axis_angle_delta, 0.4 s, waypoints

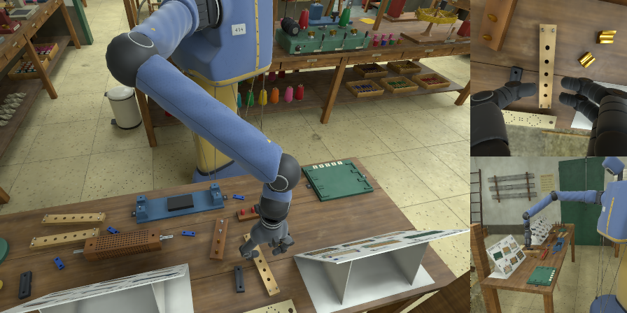R 846 -468 85, 0 0 -100, 30 95 0, 39, tips 0 -32 159, 15 30 160, -15 30 160. Base. Camera 1099 -800 880, -57 45 -68, 60 80 2

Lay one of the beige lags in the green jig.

position: -0.7 -0.4 -6.8; rotation: -0.23 -0.67 0.71 1.4; gripper: 3.9; thumb: 0.0 -0.1 0.0; index: 0.0 0.0 0.0; middle: 0.0 0.0 0.0
base: 0.0 0.0 0.0
